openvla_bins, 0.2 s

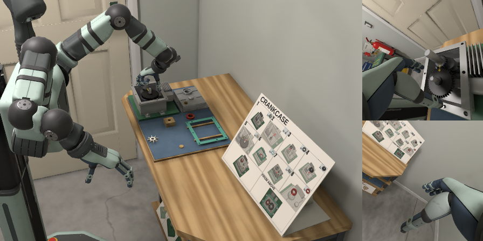R -175 141 1146, 0 81 59, 100 -3 5, 81, tips 13 -10 103, 18 89 104, 3 90 105, -11 90 102. L -132 -144 2000, -1 81 58, 89 27 -37, 76, tips 13 5 104, 20 -83 105, 5 -84 105, -8 -34 55. Base. Camera 1190, 0 -81 -58

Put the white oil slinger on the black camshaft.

128 128 128 128 128 128 255 128 128 128 128 128 128 128 128 128 128 128 128 129 147 110 128 163 153 197 128 124 128 128 131 128 128 132 128 128 128 128 128 128 128
